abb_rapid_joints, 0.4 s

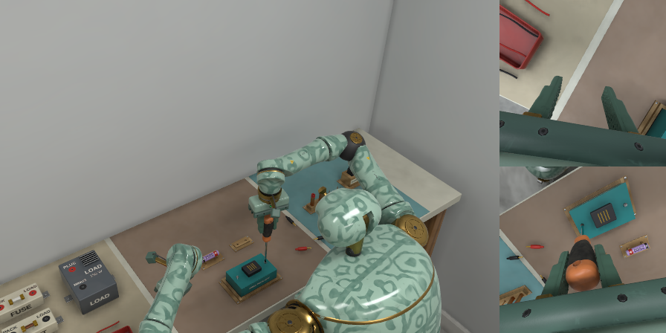R joints 128 20 -94 104 -101 108 68, 440 -39 213, 1 0 -100, 35 94 0, 33. L joints 102 68 -80 126 -138 108 32, 489 303 135, 34 5 -94, 16 -99 0, 55. Torso joints 229. Base. Camera -365 853 1373, 56 -56 -61, -70 -72 2
T_ROB_R: MoveAbsJ [128.1,20.0,-94.0,103.6,-101.0,108.5,68.5], vmax, fine, tool0;
T_ROB_R: g_MoveTo 32.8;
T_ROB_L: MoveAbsJ [102.4,68.0,-80.3,126.1,-138.0,108.4,31.6], vmax, fine, tool0;
T_ROB_L: g_MoveTo 55.4;
Set_torso [229.1];
Set_base [0.0,0.0,0.0];

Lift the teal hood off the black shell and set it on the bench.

T_ROB_R: MoveAbsJ [129.5,20.2,-96.3,104.2,-98.5,105.4,15.1], vmax, fine, tool0;
T_ROB_R: g_MoveTo 0.0;
T_ROB_L: MoveAbsJ [102.5,68.0,-80.3,126.0,-138.0,108.5,31.5], vmax, fine, tool0;
Set_base [-0.1,0.1,0.0];
